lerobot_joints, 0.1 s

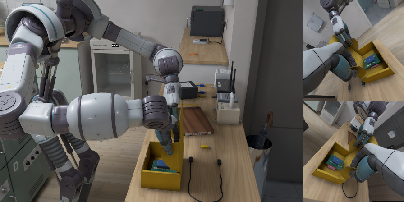R joints 67 62 -50 90 111 -70 -80, 690 -348 186, 19 11 -97, -4 99 11, 15, tips 21 40 152, 30 72 153, 6 77 153. L joints 78 23 -70 105 53 -59 0, 658 -166 183, 22 -5 -97, -30 95 -12, 14, tips 21 -40 152, 30 -72 153, 6 -76 153. Torso joints 516. Base. Camera 931 -1297 820, -29 86 -42, 95 31 0
{"right_j1.pos": 67.4, "right_j2.pos": 61.6, "right_j3.pos": -50.0, "right_j4.pos": 90.3, "right_j5.pos": 110.9, "right_j6.pos": -70.4, "right_j7.pos": -80.0, "right_grip.pos": 12, "right_thumb_x.pos": 21.2, "right_thumb_y.pos": 39.7, "right_thumb_z.pos": 152.0, "right_index_x.pos": 29.9, "right_index_y.pos": 72.4, "right_index_z.pos": 153.3, "right_middle_x.pos": 5.9, "right_middle_y.pos": 76.8, "right_middle_z.pos": 153.0, "left_j1.pos": 77.5, "left_j2.pos": 23.1, "left_j3.pos": -70.1, "left_j4.pos": 104.5, "left_j5.pos": 52.9, "left_j6.pos": -59.2, "left_j7.pos": 0.1, "left_grip.pos": 12, "left_thumb_x.pos": 21.1, "left_thumb_y.pos": -39.6, "left_thumb_z.pos": 152.0, "left_index_x.pos": 29.9, "left_index_y.pos": -72.3, "left_index_z.pos": 153.2, "left_middle_x.pos": 6.4, "left_middle_y.pos": -75.6, "left_middle_z.pos": 153.2, "t1.pos": 515.8, "forward.pos": 0.0, "left.pos": 0.0, "turn_left.pos": 0.0}

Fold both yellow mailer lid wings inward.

{"right_j1.pos": 67.1, "right_j2.pos": 61.6, "right_j3.pos": -49.7, "right_j4.pos": 90.1, "right_j5.pos": 111.8, "right_j6.pos": -70.7, "right_j7.pos": -81.0, "right_grip.pos": 0, "right_thumb_x.pos": 22.0, "right_thumb_y.pos": 47.2, "right_thumb_z.pos": 150.0, "right_index_x.pos": 29.9, "right_index_y.pos": 69.0, "right_index_z.pos": 152.4, "right_middle_x.pos": 5.9, "right_middle_y.pos": 74.0, "right_middle_z.pos": 153.1, "left_j1.pos": 77.3, "left_j2.pos": 23.3, "left_j3.pos": -70.1, "left_j4.pos": 104.7, "left_j5.pos": 52.9, "left_j6.pos": -58.4, "left_j7.pos": -0.5, "left_grip.pos": 0, "left_thumb_x.pos": 22.1, "left_thumb_y.pos": -47.0, "left_thumb_z.pos": 150.5, "left_index_x.pos": 29.9, "left_index_y.pos": -69.7, "left_index_z.pos": 152.4, "left_middle_x.pos": 6.4, "left_middle_y.pos": -73.1, "left_middle_z.pos": 153.2, "t1.pos": 515.8, "forward.pos": 0.0, "left.pos": -0.1, "turn_left.pos": 0.0}
